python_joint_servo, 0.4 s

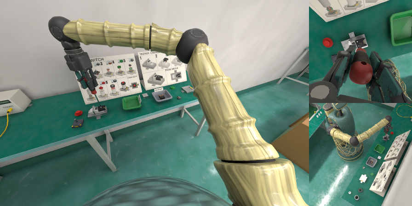R joints 114 1 90 82 -66 -94 -79, 641 280 215, 1 0 -100, -31 -95 0, 31. Torso joints 440. Head -6 41. Camera 134 -9 496, 75 -8 -66, -10 -99 0
arm.servo_j([1.992, 0.010, 1.578, 1.437, -1.160, -1.633, -1.381])
arm.gripper.move(0.031)
torso.move(0.440)
head.move(-0.105, 0.717)

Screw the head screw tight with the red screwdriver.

arm.servo_j([1.990, 0.010, 1.574, 1.441, -1.161, -1.627, -1.375])
arm.gripper.move(0.000)
head.move(-0.102, 0.716)
